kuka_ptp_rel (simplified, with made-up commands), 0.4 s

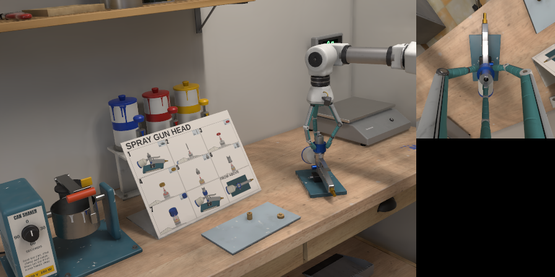R joints 117 49 -118 60 -72 89 167, 646 -399 1027, 1 1 -100, 94 35 1, 37, tips 0 -24 199, 22 12 199, -22 13 199. Torso joints 326. Base. Camera -165 798 1569, 71 -62 -33, -68 -73 -8

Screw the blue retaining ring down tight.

PTP_REL {A1 -0.59, A2 -0.03, A3 0.87, A4 -0.53, A5 -0.28, A6 0.49, A7 -11.79}
GRIP(38.6)
SET_thumb({thumb_x 0.0, thumb_y -9.2, thumb_z 1.9})
SET_index({index_x 11.7, index_y 5.3, index_z 2.8})
SET_middle({middle_x -9.4, middle_y 7.5, middle_z 2.9})
